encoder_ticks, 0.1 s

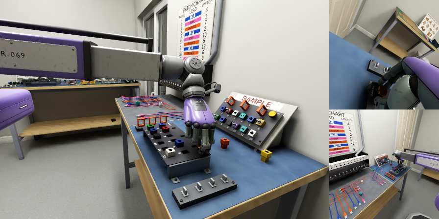R joints 2 86 155 -36 -90 96, 684 -135 60, -1 1 -100, -12 -99 -1, 24, tips 14 28 122, 24 66 123, 6 67 122, -9 31 75, -18 32 66. Torso joints 692. Base. Camera 488 -483 285, 23 93 -29, 97 -24 2
2074,3021,155,1633,1029,3143,24,14,28,122,24,66,123,6,67,122,-9,31,75,-18,32,66,692,0,0,2048

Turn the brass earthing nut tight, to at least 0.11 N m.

2090,3017,103,1649,1233,2877,24,15,28,122,24,67,123,6,66,122,-9,31,77,-18,33,68,692,0,0,2048
